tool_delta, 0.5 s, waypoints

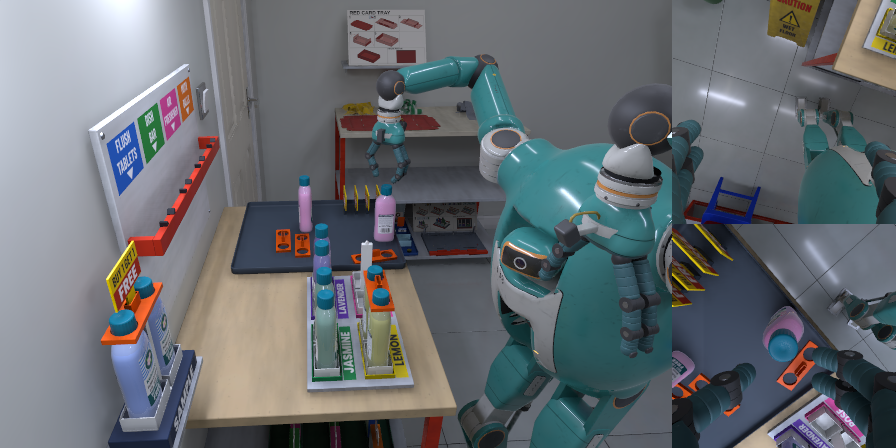R 137 464 1147, 1 100 0, 81 -1 -58, 45, tips 0 -31 146, 12 31 147, -12 30 147. L 320 360 458, 0 100 0, -31 0 95, 126, tips 0 75 145, 12 -74 147, -12 -74 147. Base. Camera 676, 0 47 88, 100 0 0

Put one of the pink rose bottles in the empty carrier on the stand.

R508497511501500497501t500500500i500499500m500500500 L500500500 B500500500
